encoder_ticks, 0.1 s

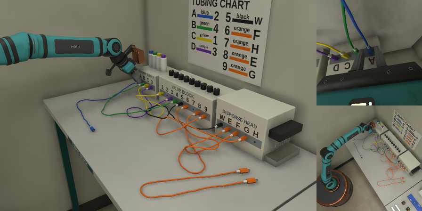R joints -3 24 77 -10 45 18, 1016 17 918, 56 -10 -82, 18 98 1, 27. Camera 196 -1045 1384, 61 68 -42, 73 -68 -3
2017,2317,2928,1935,2562,2254,27

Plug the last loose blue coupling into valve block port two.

2013,2288,2946,1929,2575,2265,27
